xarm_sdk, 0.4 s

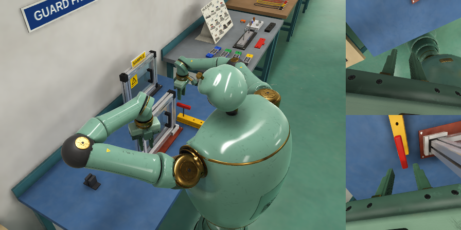R 597 -313 190, 2 1 -100, -31 95 1, 41. L 299 188 370, 0 0 -100, -37 -93 0, 28. Base. Camera -330 645 1201, 54 -52 -66, -70 -72 -1
right.set_servo_cartesian([597.5, -312.8, 190.1, 179.6, 1.5, -161.9])
right.set_gripper_position(320)
left.set_servo_cartesian([299.4, 188.3, 369.6, -179.9, 0.1, -21.8])
left.set_gripper_position(214)
base.move(0.0, 0.0, 0.0)

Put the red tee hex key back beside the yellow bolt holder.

finish()
